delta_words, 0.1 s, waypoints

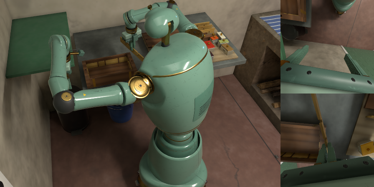R -65 987 1342, 0 100 0, 83 -1 56, 5. L -368 896 971, 0 100 0, 18 0 -98, 110. Base. Camera 1124, -1 72 69, 100 2 0

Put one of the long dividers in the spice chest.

R left 55 down 1 near 41 ccw 29 close 5 L left 1 tipaway 0
